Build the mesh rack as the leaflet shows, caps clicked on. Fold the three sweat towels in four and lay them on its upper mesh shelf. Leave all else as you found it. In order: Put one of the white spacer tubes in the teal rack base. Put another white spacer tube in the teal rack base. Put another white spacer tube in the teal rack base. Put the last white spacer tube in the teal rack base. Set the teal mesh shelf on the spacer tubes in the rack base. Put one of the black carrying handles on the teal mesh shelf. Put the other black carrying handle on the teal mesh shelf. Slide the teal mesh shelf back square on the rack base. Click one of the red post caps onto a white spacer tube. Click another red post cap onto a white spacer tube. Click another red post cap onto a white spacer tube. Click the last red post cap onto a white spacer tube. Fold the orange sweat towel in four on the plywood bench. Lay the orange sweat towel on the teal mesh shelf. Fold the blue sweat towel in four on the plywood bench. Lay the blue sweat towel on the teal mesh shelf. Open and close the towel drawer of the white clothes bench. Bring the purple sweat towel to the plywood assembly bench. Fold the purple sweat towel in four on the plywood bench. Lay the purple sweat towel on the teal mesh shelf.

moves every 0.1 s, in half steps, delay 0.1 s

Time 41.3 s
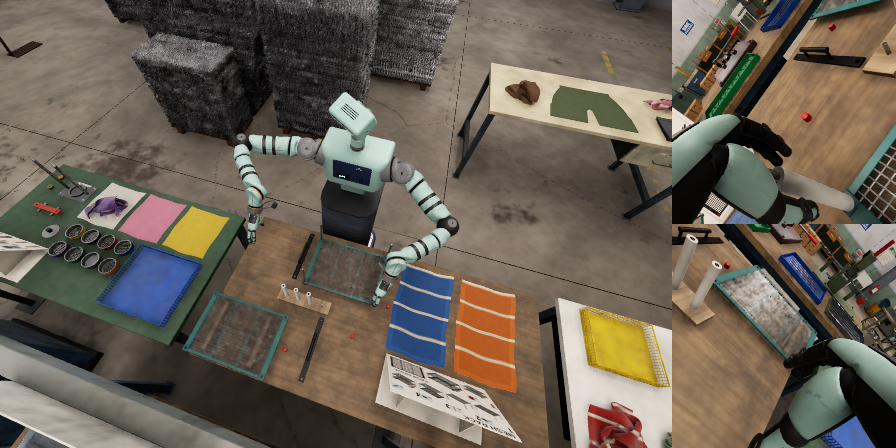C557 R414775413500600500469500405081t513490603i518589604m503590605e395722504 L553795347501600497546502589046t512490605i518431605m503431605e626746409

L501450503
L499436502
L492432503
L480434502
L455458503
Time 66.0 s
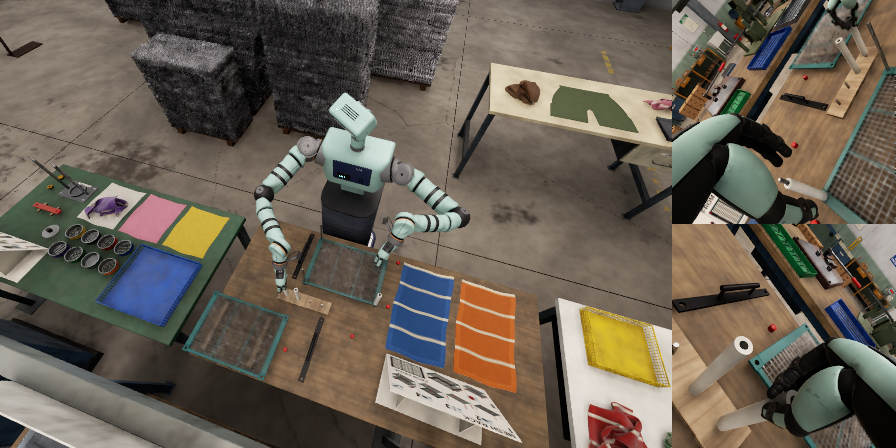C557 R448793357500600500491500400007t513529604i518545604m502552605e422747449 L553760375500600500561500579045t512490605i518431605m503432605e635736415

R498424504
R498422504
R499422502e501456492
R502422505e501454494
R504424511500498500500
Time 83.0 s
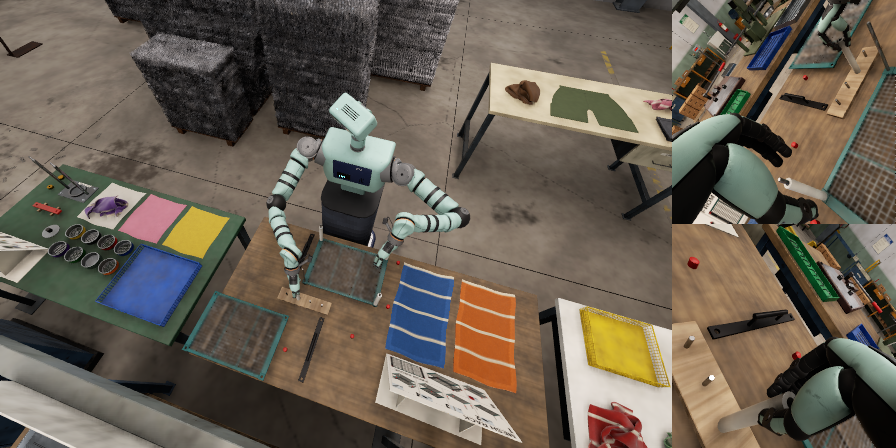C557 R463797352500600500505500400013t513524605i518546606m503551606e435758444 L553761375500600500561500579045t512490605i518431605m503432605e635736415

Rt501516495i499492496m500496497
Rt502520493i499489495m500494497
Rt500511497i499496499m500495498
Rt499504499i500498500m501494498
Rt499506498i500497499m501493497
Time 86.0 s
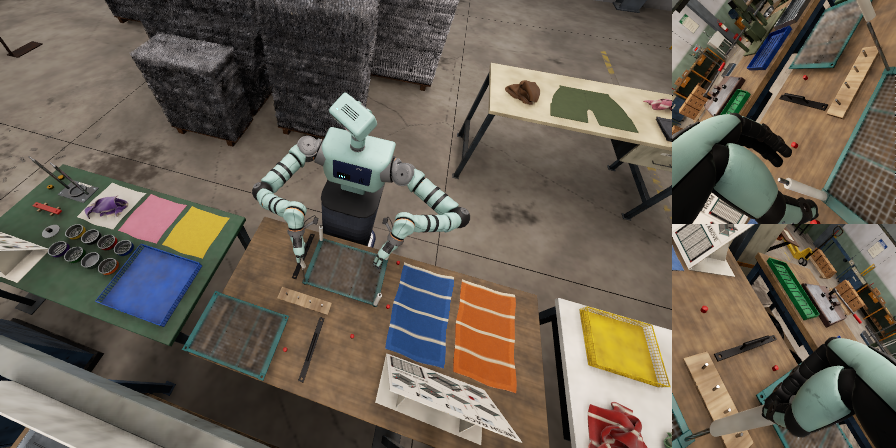C557 R470754374500600500505500400000t513530604i516534602m504550606e422740447 L553761375500600500561500580045t512490605i518431605m503432605e635736415

Rt500507498i501501501m500491496
Rt499505499i500503501m500492496
hold
R501500503497500503500
R502502501496500505500t498507498
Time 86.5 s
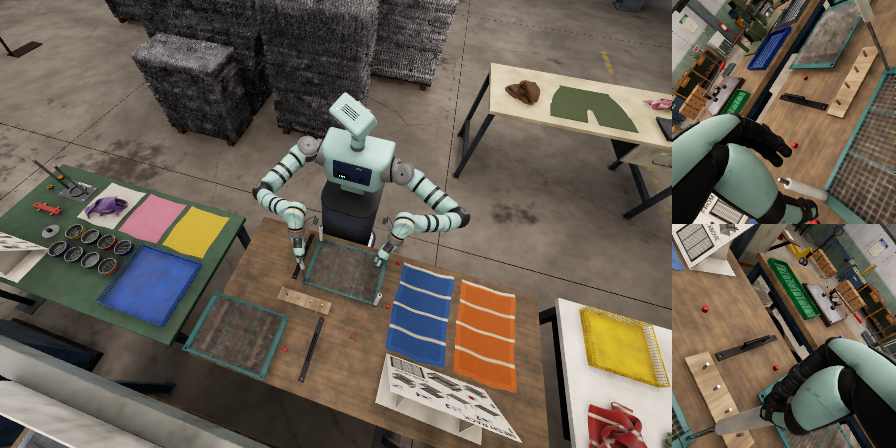C557 R470754374500600500505500400002t514528605i517536603m503549606e422740447 L553761375500600500561500579045t512490605i518431605m503432605e635736415

R504502500497500507500i500499500
R504502500497500507500
R503500499496500505500
hold
R498498504
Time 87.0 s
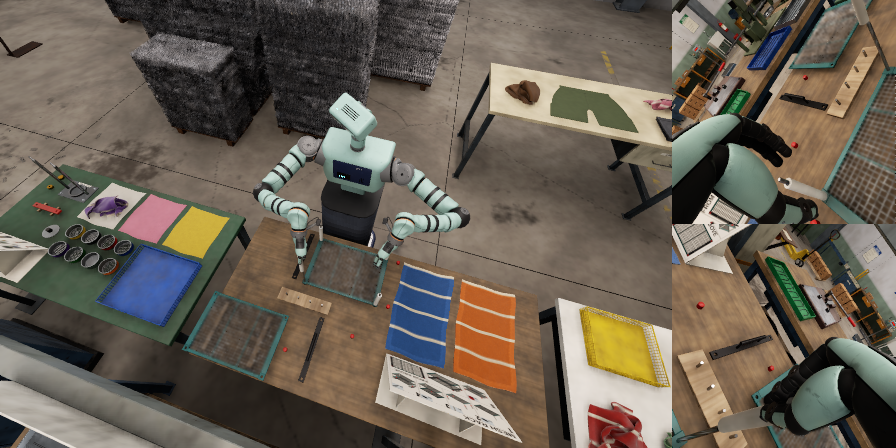C557 R471756373494600497505497400003t513528605i517537604m503549606e423740446 L553761375500600500561500579045t512490605i518431605m503432605e635736415

R498498504
hold
hold
R501498507
R504498511
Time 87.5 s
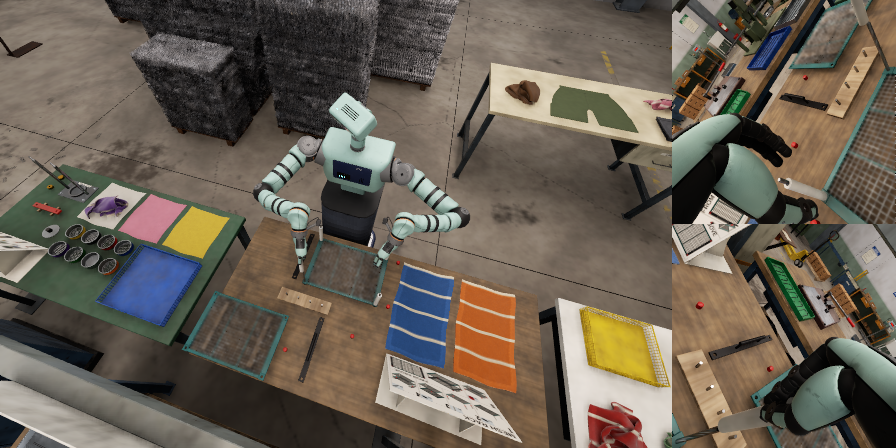C557 R471756373494600497505497400003t513528605i517537604m503549606e423741446 L553761375500600500561500579045t512490605i518431605m503432605e635736415

R504498511
R502498510
hold
hold
hold
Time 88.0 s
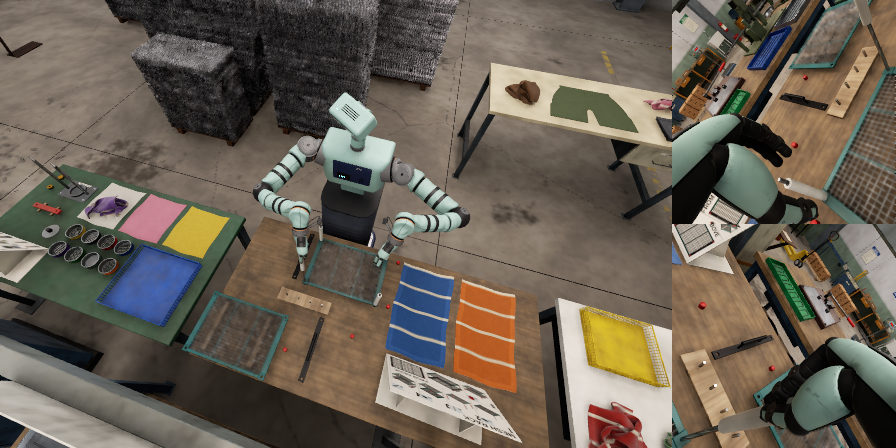C557 R472756374494600496505497400003t513528605i517537604m503549606e423741447 L553761375500600500561500579045t512490605i518431605m503432605e635736415

hold
R498498504
R498502504
R498504504
R498506504
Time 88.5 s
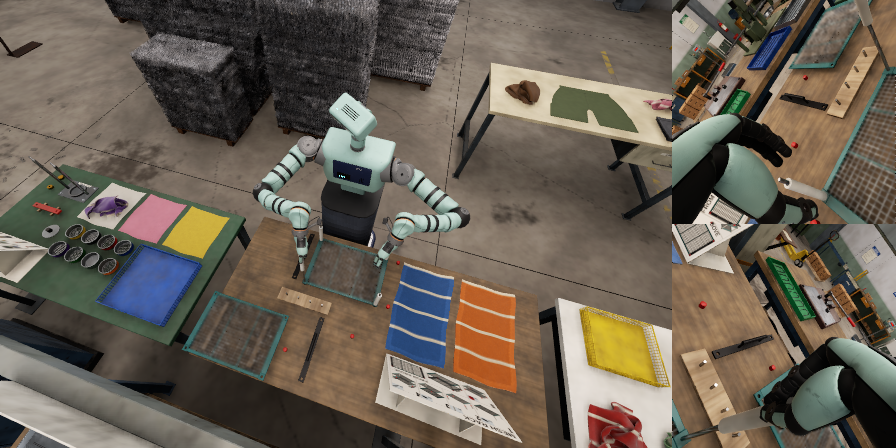C557 R472757374494600496505497400003t513528605i517537604m503549606e423741447 L553761375500600500561500579045t512490605i518431605m503432605e635736415

R498508504
R501508503
R501508503
R499508502
R499508502
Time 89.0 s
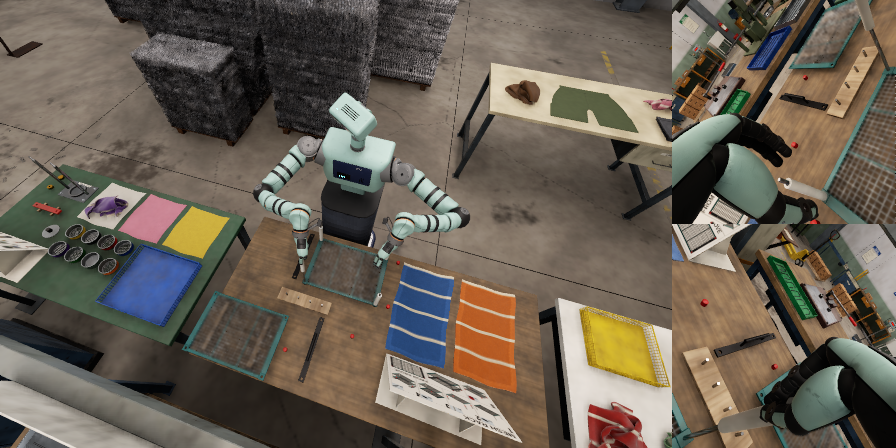C557 R472760374494600497505497400003t513528605i517537604m503549606e423743448 L553761375500600500561500579045t512490605i518431605m503432605e635736415

R498508504
R498508504
R499506502
R499504502
R499504502
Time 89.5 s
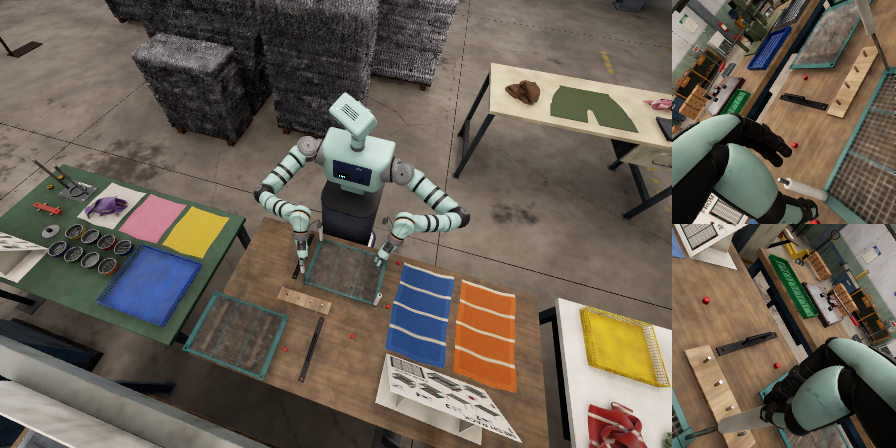C557 R472763374494600497505497400003t513528605i517537604m503549606e423745448 L553761375500600500561500580045t512490605i518431605m503432605e635736415

R499502502t497508497
hold
R498498504
hold
hold
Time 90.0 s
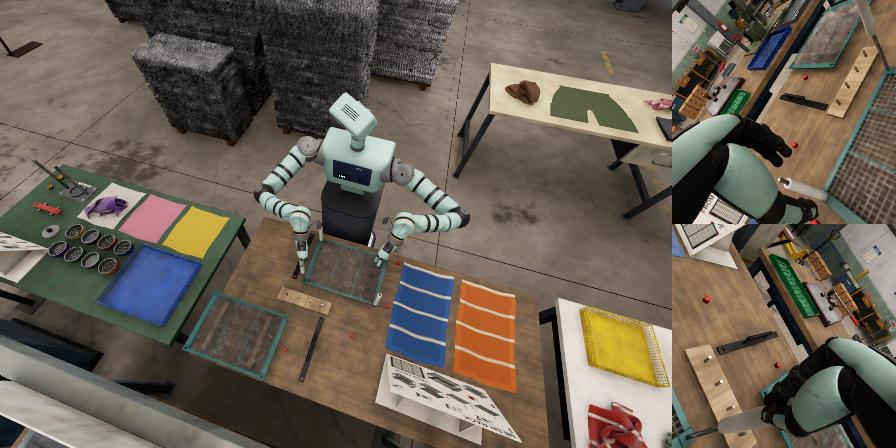C557 R471764374494600497505497400003t512528604i517537604m503549606e423746448 L553761375500600500561500579045t512490605i518431605m503432605e635736415

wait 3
R498496504t499508498
hold
hold
R499502502502500501500
R498510499504500500500
R497520497507500499500
R496528494509500499500
R497532497
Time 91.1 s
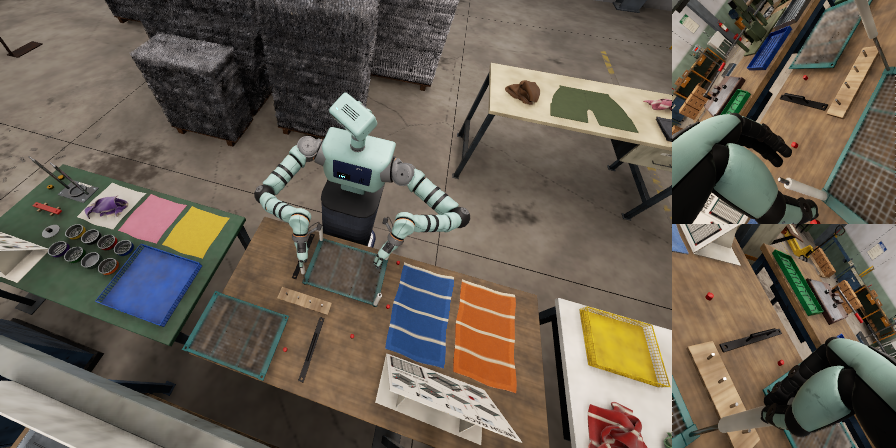C557 R471767374494600500505500400003t512528605i517537604m503549606e423746448 L553761375500600500561500580045t512490605i518431605m503432605e635736415

R500534500501500498500
R498534504
R498534504
R498536504
R499534502
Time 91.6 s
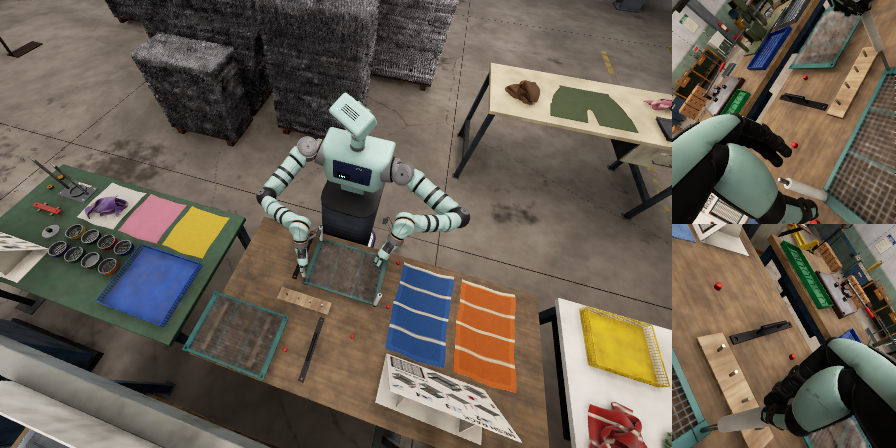C557 R471777373495600502505503400003t512528605i517537604m503549606e424752449 L553761375500600500561500579045t512490605i518431605m503432605e635736415

R499534502
R498534504
R500530504
R500522504
R498514504t500509497i500498499
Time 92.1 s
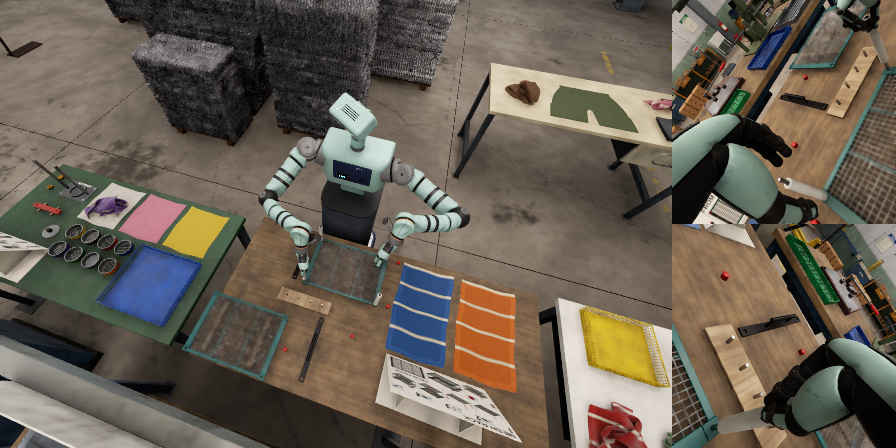C557 R471787373495600502505503400003t512528605i517537604m503549606e425757451 L553761375500600500561500580045t512490605i518431605m503432605e635736415

R498508504
Rt500510497m501491496
hold
R499496502
hold
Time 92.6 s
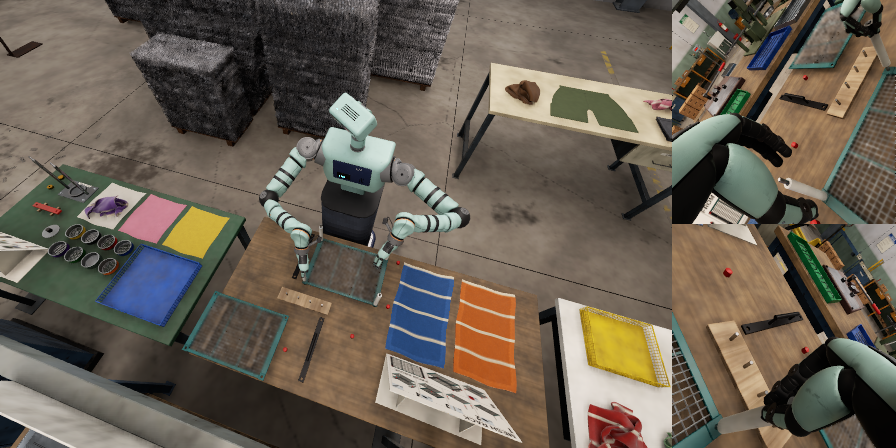C557 R471790373495600502505503400002t512528604i517537603m504549606e425759452 L553761375500600500561500579045t512490605i518431605m503432605e635736415

hold
R498498504
R498500504
R499504502t500508498i500499500m500492497
R499506502
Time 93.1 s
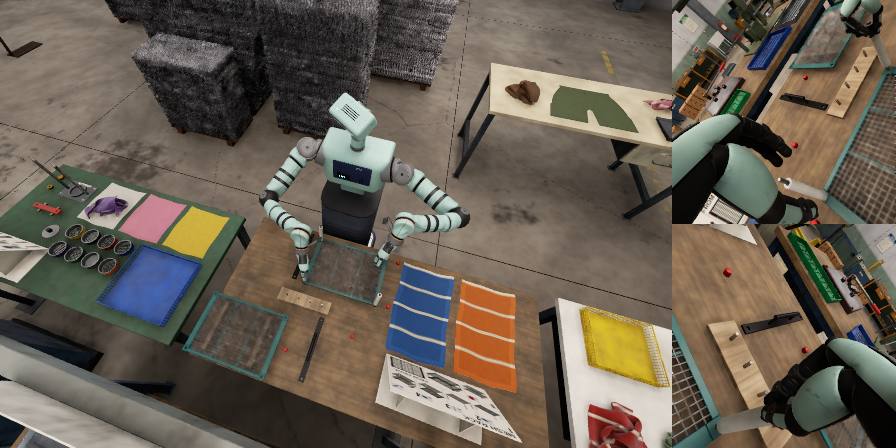C557 R471790373495600502505503400002t512528604i517537603m504549606e425759452 L553761375500600500561500580045t512490605i518431605m503432605e635736415

R498506504
R500506504
R501506503
R499506502
R498506504
